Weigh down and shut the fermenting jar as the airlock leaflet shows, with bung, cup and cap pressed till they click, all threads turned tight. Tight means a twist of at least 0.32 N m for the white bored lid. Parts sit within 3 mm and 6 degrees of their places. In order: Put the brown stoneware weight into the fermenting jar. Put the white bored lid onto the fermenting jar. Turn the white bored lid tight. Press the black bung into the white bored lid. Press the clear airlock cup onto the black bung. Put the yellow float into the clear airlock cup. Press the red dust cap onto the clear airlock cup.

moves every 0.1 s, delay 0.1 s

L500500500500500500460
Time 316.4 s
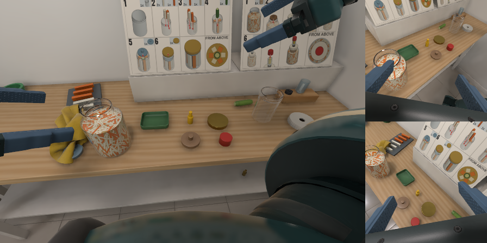C545 R538526345443561555546469583110e613552301 L447547301556554563572506431110e384574231

R505505501499502500500 L504504503499500501460
R514512503497505500500 L511510507498499502460
R525522505495510501500 L520517513496498502460
R535531507494514501500 L528523518494498503460
R542537508493516501500 L534528521493498505462
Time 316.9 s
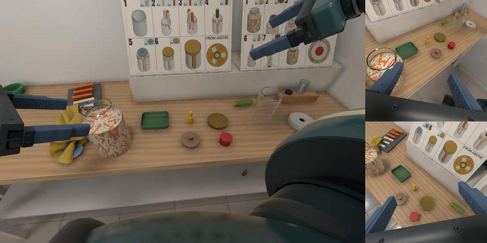C545 R548535347450564558558474578110e612563297 L455554307553560561573504432072e387574238

R546541509492517501500e498536470 L537531523492497505500
R547542509491518501500e503526461 L538532524492497505500
R548542508491519501500e504518458 L538532523493497505500
R548542508491519500500e502516462 L538533523492497506500
R548543508491519500500 L538533524492497506500
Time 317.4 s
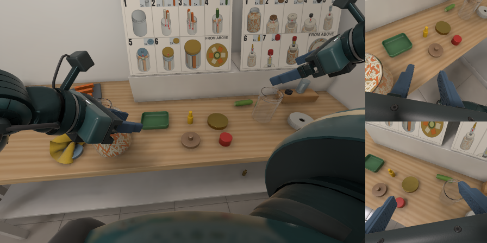C545 R573558351469573561581487557110e612577278 L476571319543573553576502435043e402575256

R548543508491519501500 L538532524492497505500
R548543507491519501500 L539533523492497505500
R548542507492519501500 L537531522493497505500e540500522
R548543507492519501500 L535529522493497505500
R545540506492518501500 L530527519494497504500
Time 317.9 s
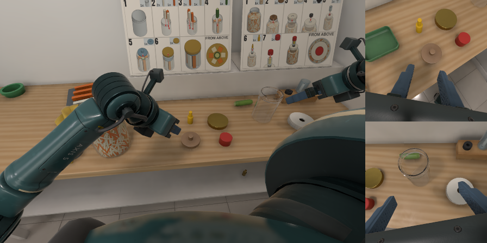C545 R602584355489583555597497523110e609583266 L498590332532585542579501439043e422574269

R542537506492517501500 L524524516495498503500
R536533506493515501500 L517520512496499502500
R529530506494513500500 L512517510496499502500
R521525506495510500500 L507514507
R513520506496508500500 L504510504499499501500
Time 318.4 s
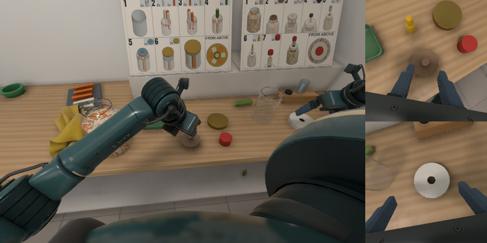C545 R618600358500589545600500499110e609583266 L505600338527589537581500441043e433573273

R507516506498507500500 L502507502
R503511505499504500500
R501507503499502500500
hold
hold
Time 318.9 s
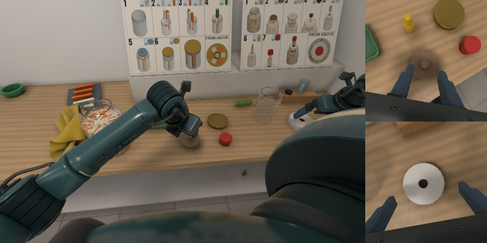C545 R619605360503590543600500494110e609584267 L505601338527589537581500441043e434573273

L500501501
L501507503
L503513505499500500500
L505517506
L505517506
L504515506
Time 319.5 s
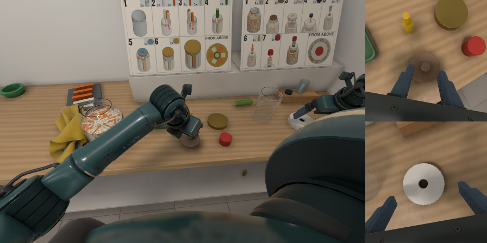C545 R619605360503590543600500494110e609584267 L507607341527589536581500441043e437574273

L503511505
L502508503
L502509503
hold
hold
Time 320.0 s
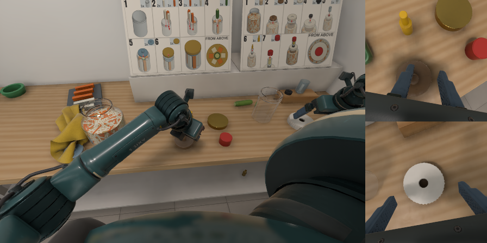C545 R619605360503590543600500494110e609584268 L508610343526589537581501442043e439575274

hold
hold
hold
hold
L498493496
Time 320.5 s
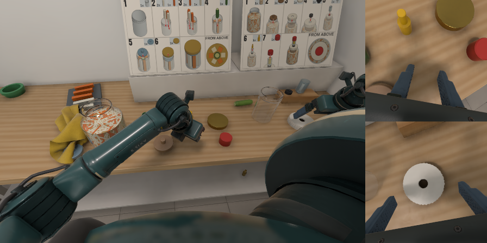C545 R619605360503590543600500494110e609584267 L508612343527589537581500441043e439575273

L494484492
L487477490
L481475489e482499497
L471484491
L464495493
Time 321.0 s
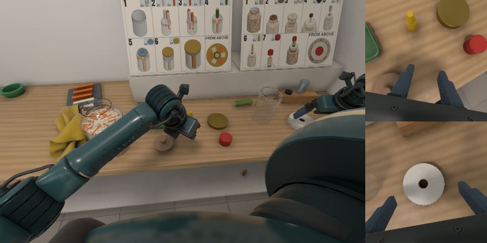C545 R619605360503590543600500494110e609584267 L502602338527589537581500441043e430574271

L465500496
L470501497
L476501497
L481500498
L487500498
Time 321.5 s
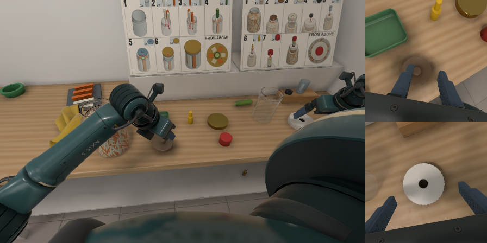C545 R619605360503590543600500494110e609584267 L485602336527589537581500441043e418576266

L492500499
L496501500
hold
L500500500
hold
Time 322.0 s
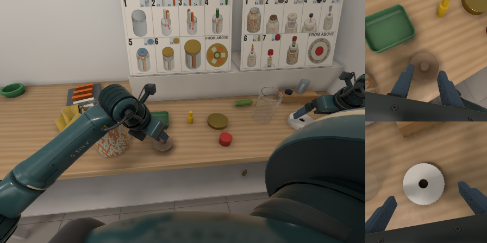C545 R619605360503590543600500494110e609584267 L482602336527589536581500441043e417576266

L500502500
L501511502
L503520505
L504520506
L504516506
L503511504
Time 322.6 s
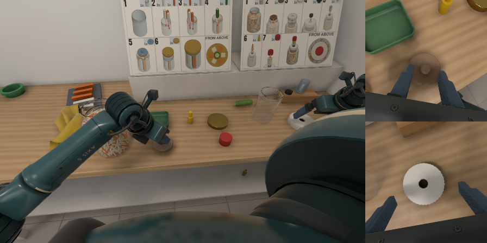C545 R619605360503590543600500494110e609584267 L483609337527589536581500441043e419578265

L502508503
L501504502
hold
hold
L500500500500500500460
L500500500500500500460
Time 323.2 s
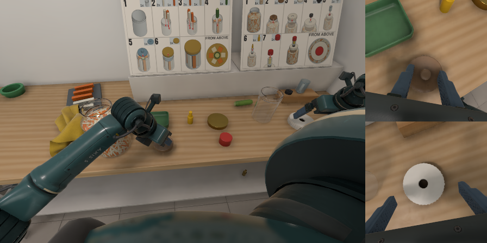C545 R619605360503590543600500494110e609584267 L484612339527589537581500441041e420579265

L500500500500500500460
hold
hold
hold
L500499500
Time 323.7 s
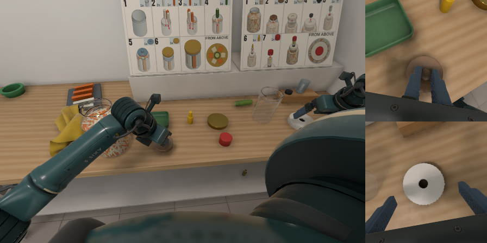C545 R619605360503590543600500494110e609584267 L484612339527589537581500441017e420579265

L500494500
L500486500
L498475499501499500500
L495464498501497500500
L489454497500494500500e495484507
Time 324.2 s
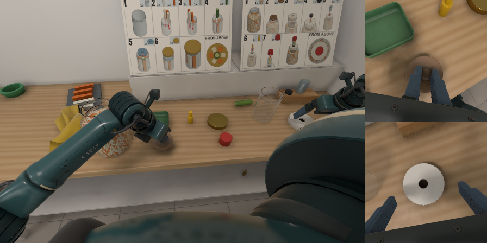C545 R619605360503590543600500494110e609584267 L483604338526589537582500442017e418575267

L485446497500492500500e494480508
L482444496500492500500e493476509
L480445495500491500500
L475447494500490500500
L469450493500490500500e480466501
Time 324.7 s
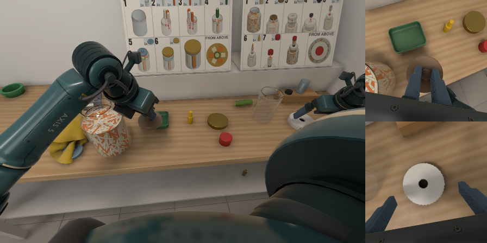C545 R619605360503590543600500494110e609584267 L474575336520589541590500456017e414562271

L461460491500489500500e467461492
L454469489500489500500e462464484
L453483488500491500500e464477478
L457493489500493500500e470491477
L462499491500494500500
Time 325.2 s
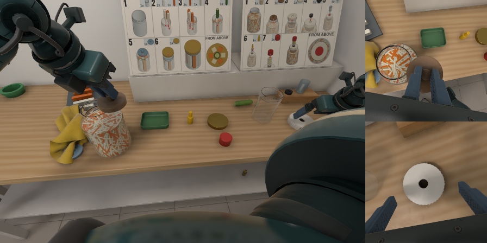C545 R619605360503590543600500494110e609584267 L449559331512589544597500474017e396548262

L468501493500495500500
L475503494500496500500
L482505496499497500500
L489506498
L495506499
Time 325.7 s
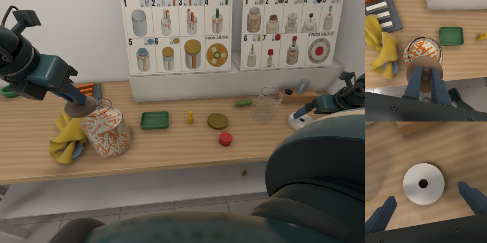C545 R619605360503590543600500494110e609584267 L437560328509589544598500481017e389550255

L498504499
hold
hold
L501499500
hold
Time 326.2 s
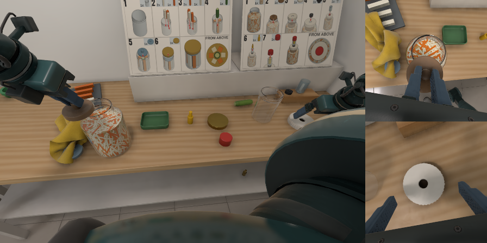C545 R619605360503590543600500494110e609584267 L436562328509589544598500481017e389550254

hold
L501500507
L503500515
L506501522
L506502524
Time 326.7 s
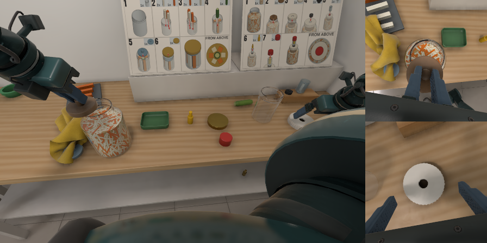C545 R619605360503590543600500494110e609584267 L438563335509589544598500481017e392549258

L505509521
L504517515
L502523508
L500525503501500500500
L500523500
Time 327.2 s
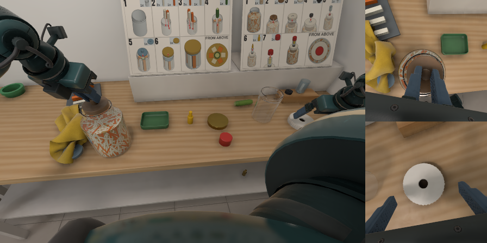C545 R619605360503590543600500494110e609584267 L439572340509589544598500481017e395553260

L500520499
L500516500
L500512500
L500508500
L500505500
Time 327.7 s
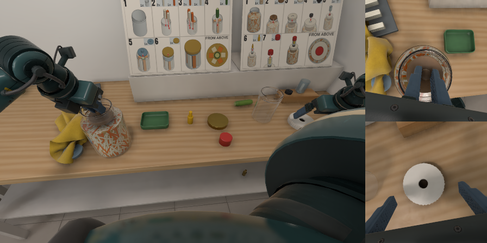C545 R619605360503590543600500494110e609584267 L439580340509589545598500481017e394557258

hold
hold
L499500499
hold
L500501500500500500511
hold
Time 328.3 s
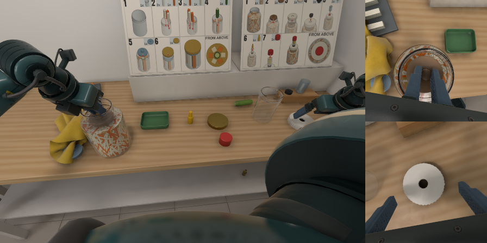C545 R619605360503590543600500494110e609584267 L439581340509589545598500481017e394558258

hold
hold
L500498500
L500492500
L500485500
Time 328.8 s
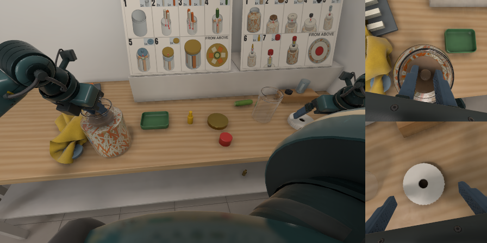C545 R619605360503590543600500494110e609584267 L439580340509589545598500481028e394557258

L500480500
L500477500
L500480499
L501484500
L501490500
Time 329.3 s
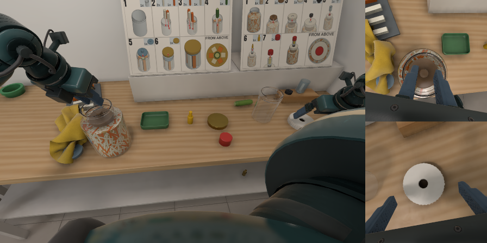C545 R619605360503590543600500494110e609584267 L439570340509589545598500481028e395551260

hold
hold
hold
R499507504
R498515509
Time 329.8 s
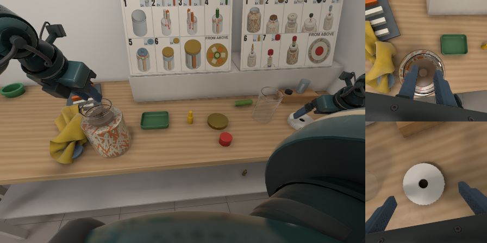C545 R619607361503590543600500494110e609584268 L439568340509589545598500481028e395551261

R498518510
R498517510
R499515508
R500512506
R500509504
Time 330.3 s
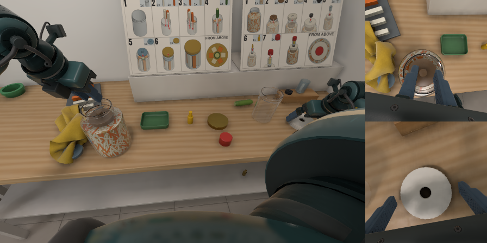C545 R618615365503590543600500494110e608585270 L439568340509589545598500481028e395551261

R500506503
hold
hold
hold
R500500500500501500460
R500500500500501500460
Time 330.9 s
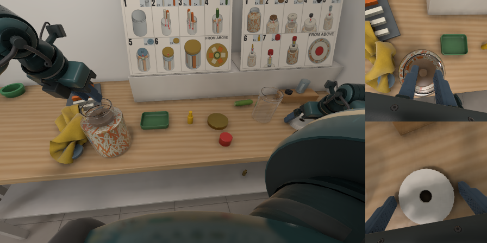C545 R618616366503590543600500493106e607585270 L439568340509589545598500481028e395551261

R500500500500500500460
R501500500500500500460
R501500500500500500460
R500500500500500500490
R499497500500500500490 L497500495500499500500
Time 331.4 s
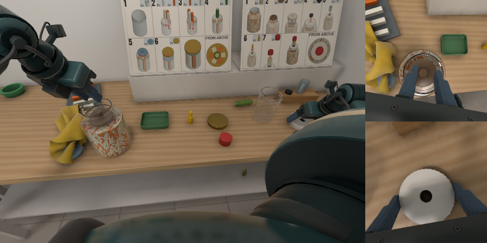C545 R618616366503590543600500493091e607585270 L439568340509589545598500481028e395551261

R499491499500500500490 L493500485500497500500
R494483495500497500500 L488499472500496500500
R485478488500494500500 L483498460499495500500
R472479478500490500500 L479498452499493500500
R459485468499485500500 L477498447499492500500
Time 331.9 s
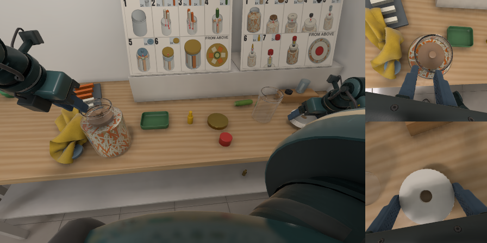C545 R612607361500590544600500502091e608584267 L432567324505589545599500489028e385553249

R451488462499481500500 L476498444499492500500e473496455
R448490460500480501500 L475497442498492500500e473492449
R446490463500479501500e493507478 L476497443498492500500
R443490466499478500500e495505487 L477498445498492500500
R440491474499476500500 L479499451499493500500
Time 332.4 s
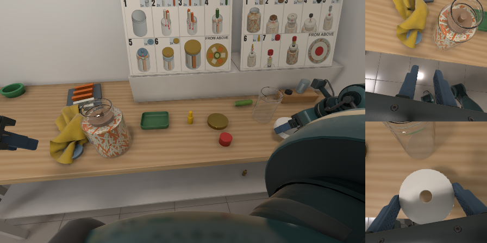C545 R584601341484590541593499538091e605587254 L419566293498590544600500504028e373551223

R437491484499474501500 L483499460499495500500
R434491494499472501500 L487499469498496500500
R434492504499471501500 L490499478498497500500
R437493514500472501500 L494499488499498500500
R438494522500473501500 L498499495
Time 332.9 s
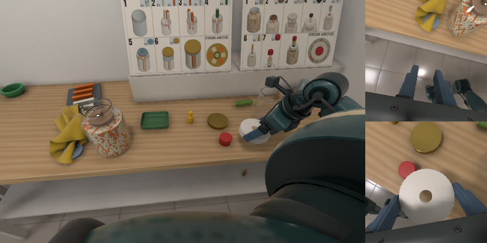C545 R550597339467590527563500578091e610582273 L413565278495590542599500511028e371548205

R443493523500475501500 L500500499
R451492519500478501500
R456491515500480501500
R464492511501483501500e495451542
R474493509501488501500e495465528
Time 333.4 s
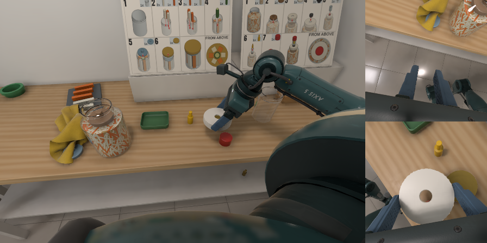C545 R523593348459591510524500597091e609559303 L413565278495591542599501511028e371548205

R480494506500491501500e488495520
R480494505500491501500e480519518
R479494505500490500500
R478494504500490500500
R468490503500486501500
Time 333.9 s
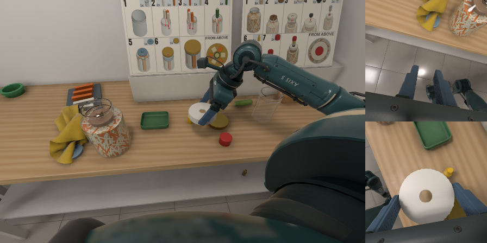C545 R513590350457590503508500600091e599564314 L413565278495591542599501511028e371548205

R455485503500479501500
R446480500500475500500
R443477497501474500500e435498535
R443475494501473501500e441481532
R444474493500474501500e445471527
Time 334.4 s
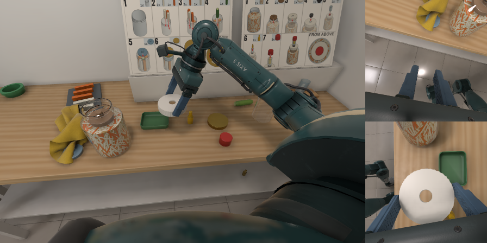C545 R484579350460590484462500593091e567566333 L413565278495591542599501511028e371548205

R448475493500476501500e448468521
R453477493500478501500e453469514
R460481494500481501500e460470509
R467484496500485501500e464477504
R474489497501488501500e469484501 L500500500
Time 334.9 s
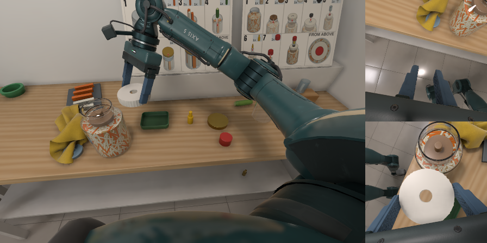C545 R459567346471590469428501569091e542551340 L413565278495591542599501511028e371548205

R478493497500490501500e475488499
R485498498500493501500e485491499
R492503500500496501500e493494500
R496504500e500497500
R499503500500500500500
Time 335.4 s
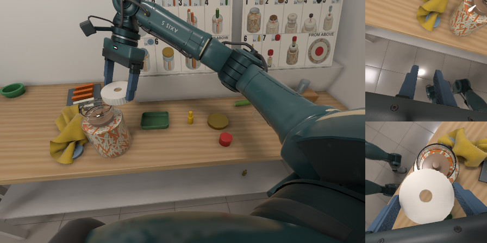C545 R453567345473590466422500562091e534546340 L413565278495591542599500511028e371548205

hold
hold
R492500496
R483500492
R477501489
R475501488
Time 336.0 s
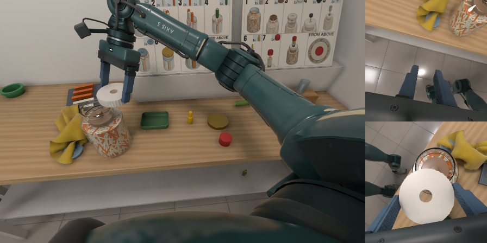C545 R449568343473590466422500562091e529546339 L413565278495591542599500511028e371549205

R476501489
R479502491
R486505493
R493507496
R498508499500502500500
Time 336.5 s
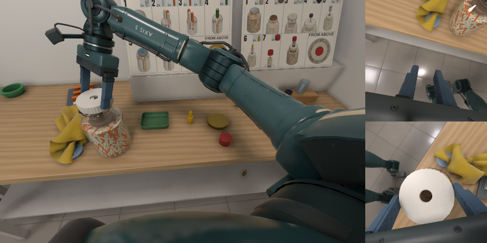C545 R438569338473590466422500562091e521545337 L413565278495591542599500511028e371549205

R499508500500505500500
R500507501500509500500
R500506501500513500500
R500506500499514500500
R500505500499513500500
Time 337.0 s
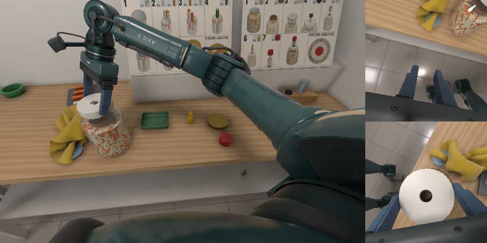C545 R438573338468590471432500574091e525549337 L413565278495591542599500511028e371549205

R500505500500509500500
R500506500500505500500
hold
hold
hold
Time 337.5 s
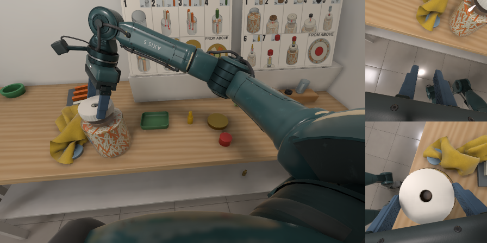C545 R437574338464590475442500581091e527550338 L413565278495591542599500511028e371549205

R500504500500510499500
R499503501500521499500
R499503501499530499500
R499503501499538499500
R499503501499544498500
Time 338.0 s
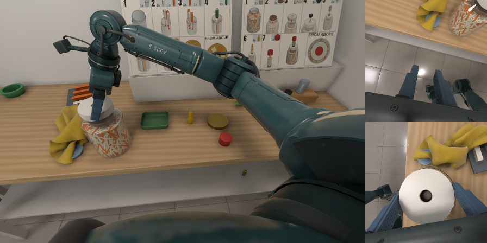C545 R437574339457590492481499598091e532550339 L413565278495591542599500511028e370549205

R500503502498548498500
R500503502498549499500
R500503502498549499500e484499497
R500503501498543500500
R500503501498535500500
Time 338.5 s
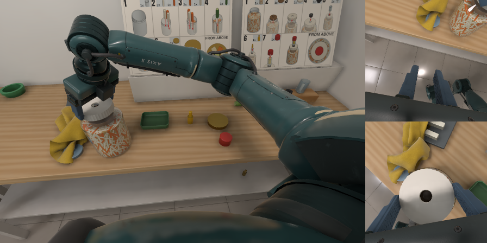C545 R438574339466590528563499578091e527548338 L413565278495591542599500511028e371548205

R500503501498520500500
R500503501498507500500
hold
hold
R500503500498501501517
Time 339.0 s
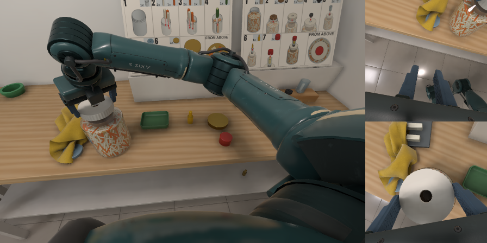C545 R438574340472590534575499566091e523547337 L413565278495591542599500511028e371548205

hold
R500501501499500500500
R500500500
R499499499499493499500
R500499499497480497500
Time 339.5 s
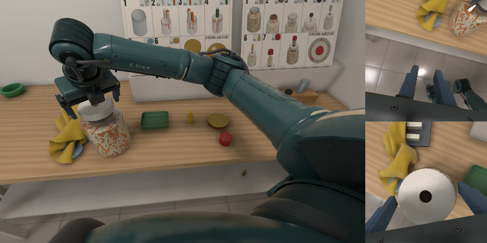C545 R437575339471591531573500568108e524548337 L413565278495591542599500511028e371548205

R501498500495466494500
R500499499495455492500
R500500498496450490500
R500501498498448489500
R500501499501448489500
